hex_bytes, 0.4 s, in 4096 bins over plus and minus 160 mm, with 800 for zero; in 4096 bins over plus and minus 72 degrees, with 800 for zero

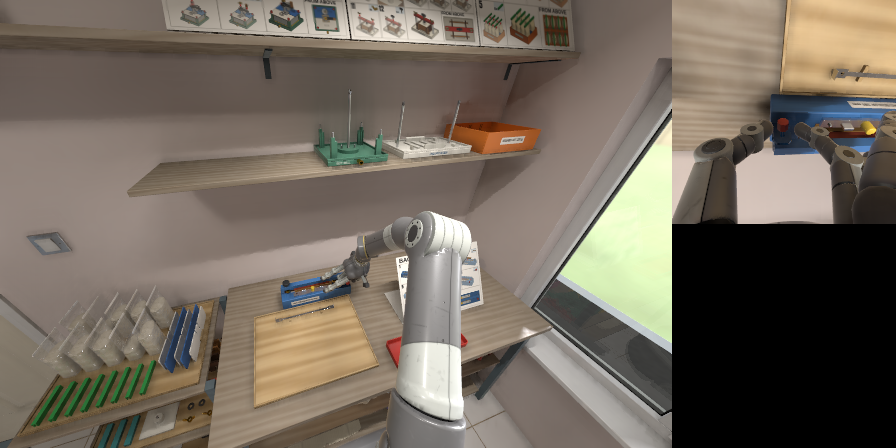R 61 775 744, -21 93 29, -93 -11 -34, 28, tips 0 -27 176, 30 123 158, 0 24 178, -30 121 160. Base. Camera 886, 0 53 85, 100 0 0

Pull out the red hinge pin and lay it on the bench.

80C7FB8BF80480180ED108008008008007EF8068008008008007FE802800800800
